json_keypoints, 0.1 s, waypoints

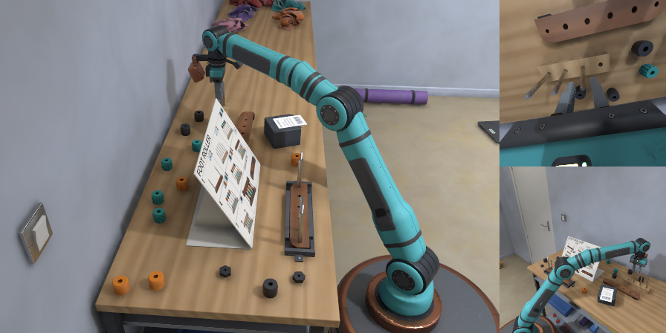R 908 -288 991, 0 0 -100, -31 95 0, 29. Base. Camera 164 1198 1824, 31 -75 -58, -92 -38 0
{"arm": {"points": [907.4, -287.8, 1111.2, 915.4, -311.2, 991.2, 900.3, -264.6, 991.2]}, "base": [0.0, 0.0, 0.000]}

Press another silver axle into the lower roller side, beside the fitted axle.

{"arm": {"points": [907.4, -288.0, 1103.3, 915.4, -311.4, 983.3, 900.3, -264.8, 983.2]}, "base": [0.9, -0.3, 0.000]}
